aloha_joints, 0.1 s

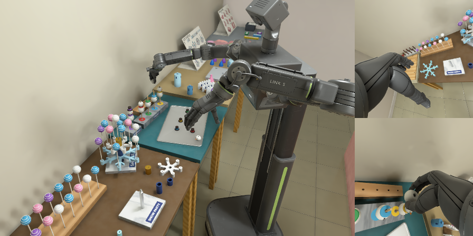R joints 40 65 -45 74 35 -76 83, 508 -586 212, 0 -1 -100, 27 -96 0, 24, tips 13 22 104, 20 58 105, 5 58 105, -9 35 47, -18 35 43. L joints 18 114 2 118 103 -64 29, 427 380 531, 0 0 -100, -100 0 0, 81, tips 13 10 103, 18 -89 104, 3 -90 105, -11 -90 102, -24 -88 86. Torso joints 892. Base. Camera 631 1121 1058, -14 -82 -56, -99 16 0
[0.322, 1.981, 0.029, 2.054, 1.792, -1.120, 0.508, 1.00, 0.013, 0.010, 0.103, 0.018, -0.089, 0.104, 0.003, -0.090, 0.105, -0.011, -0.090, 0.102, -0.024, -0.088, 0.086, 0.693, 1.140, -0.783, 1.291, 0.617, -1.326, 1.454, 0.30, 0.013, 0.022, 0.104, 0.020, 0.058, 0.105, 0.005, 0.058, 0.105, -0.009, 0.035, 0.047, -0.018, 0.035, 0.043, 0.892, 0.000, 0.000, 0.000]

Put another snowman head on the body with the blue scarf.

[0.312, 1.990, 0.041, 2.060, 1.794, -1.117, 0.518, 1.00, 0.013, 0.010, 0.103, 0.018, -0.089, 0.104, 0.003, -0.090, 0.105, -0.011, -0.090, 0.102, -0.024, -0.088, 0.086, 0.690, 1.140, -0.780, 1.281, 0.623, -1.312, 1.451, 0.11, 0.014, 0.037, 0.099, 0.019, 0.049, 0.103, 0.005, 0.051, 0.102, -0.009, 0.035, 0.047, -0.018, 0.034, 0.044, 0.892, 0.002, 0.030, 0.000]
